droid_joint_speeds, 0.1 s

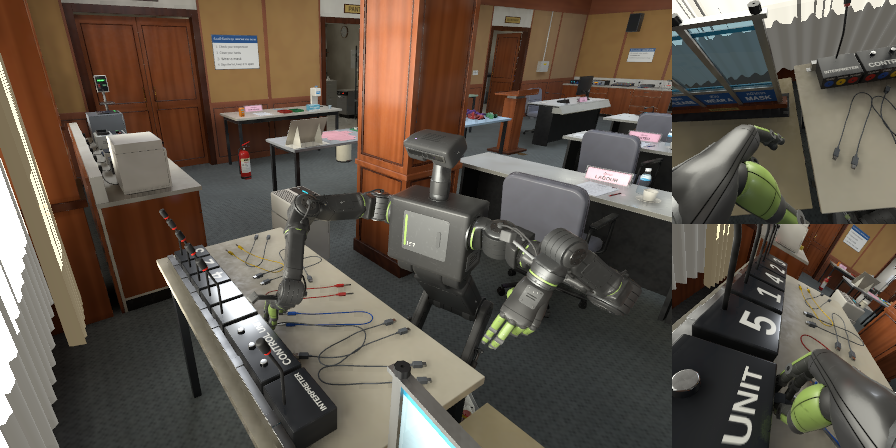R joints 102 20 -132 71 -85 95 -13, 529 -288 845, 11 -13 -99, -50 -86 6, 7, tips 11 37 124, 27 58 126, 3 59 125, -10 43 56, -22 42 51. L joints 70 76 -34 106 -79 102 -137, 378 345 1079, -33 -36 -87, -93 -1 35, 96, tips 15 12 123, 23 -106 124, 6 -106 125, -10 -40 66, -21 -39 60. Torso joints 364. Base. Camera 1167 526 1642, -70 -59 -40, -65 76 0

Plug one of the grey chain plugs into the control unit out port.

[-0.01, -0.04, 0.01, -0.06, 0.01, 0.02, -0.03, 1.00, 0.000, 0.000, 0.000, 0.000, 0.000, 0.000, 0.000, 0.000, 0.000, 0.000, 0.000, 0.000, 0.000, 0.000, 0.000, 0.00, 0.00, 0.00, -0.01, 0.00, 0.00, -0.01, 0.00, 0.000, 0.000, 0.000, 0.000, 0.000, 0.000, 0.000, 0.000, 0.000, 0.000, 0.000, 0.000, 0.000, 0.000, 0.000, 0.000, 0.000, 0.000, 0.00]
